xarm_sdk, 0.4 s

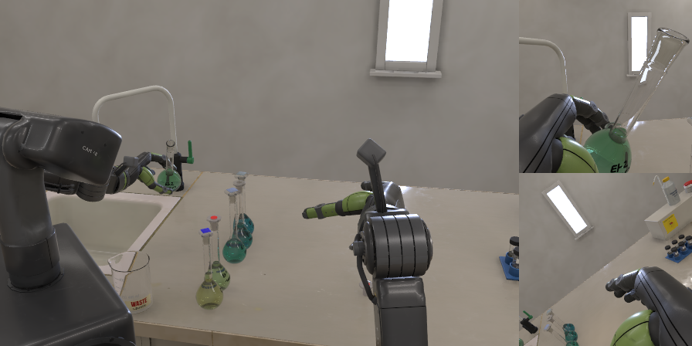R 434 -109 1281, -6 94 -34, 100 7 2, 96, tips 15 -12 123, 21 106 124, 4 106 125, -13 107 122, -28 104 102. L 435 536 1083, 77 -4 -63, -45 -75 -49, 51, tips 15 -14 124, 24 -79 126, 7 -82 125, -10 -43 56, -22 -42 51. Camera -63 -669 1641, 50 78 -39, 84 -54 -1
right.set_servo_cartesian([434.5, -109.4, 1281.1, 175.8, -70.3, 97.9])
right.set_gripper_position(850)
right.move_thumb(14.9, -12.0, 123.1)
right.move_index(21.1, 105.6, 124.2)
right.move_middle(3.9, 106.3, 125.3)
right.move_ring(-12.6, 106.7, 121.6)
right.move_little(-28.2, 104.3, 102.2)
left.set_servo_cartesian([434.9, 536.3, 1083.1, -142.1, -36.6, -55.8])
left.set_gripper_position(454)
left.move_thumb(14.8, -14.2, 124.4)
left.move_index(23.9, -79.2, 125.5)
left.move_middle(6.5, -81.9, 125.2)
left.move_ring(-9.7, -43.0, 55.7)
left.move_little(-22.0, -41.7, 51.0)

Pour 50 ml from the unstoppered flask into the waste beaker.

right.set_servo_cartesian([434.3, -109.4, 1281.2, 175.6, -70.3, 98.0])
left.set_servo_cartesian([382.6, 513.4, 1093.2, -131.7, -23.2, -67.6])
left.set_gripper_position(322)
left.move_thumb(16.4, -36.9, 120.2)
left.move_index(22.7, -68.3, 124.3)
left.move_middle(6.4, -70.5, 123.1)
left.move_ring(-9.8, -43.2, 55.6)
left.move_little(-21.7, -41.7, 50.9)
